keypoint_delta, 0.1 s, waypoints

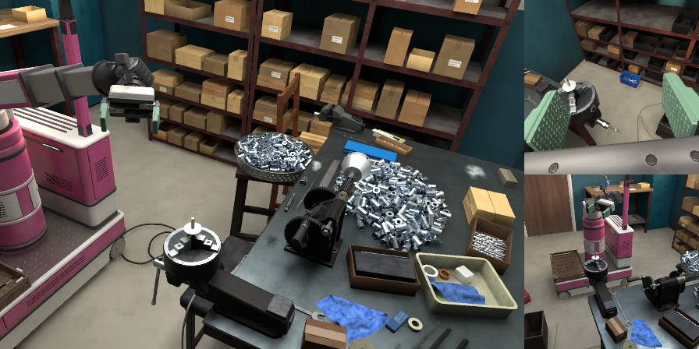R -247 400 769, 18 22 -96, -98 -6 -19, 94. Camera 1521, 6 55 84, 99 -10 0

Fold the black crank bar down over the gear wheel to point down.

R571467444528552550536629557
